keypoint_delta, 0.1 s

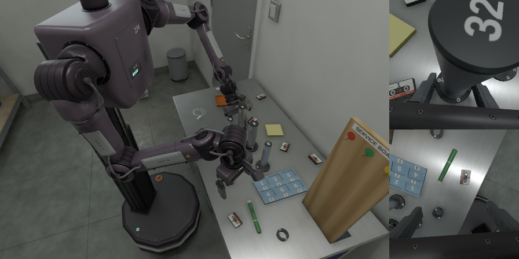R 85 647 379, 9 100 -1, -74 7 -67, 110. L 174 819 805, 27 79 -56, -90 0 -44, 59. Base. Camera 843, -5 71 70, 100 7 0

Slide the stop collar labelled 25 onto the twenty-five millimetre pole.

R501501502472502471534496521 L499497502
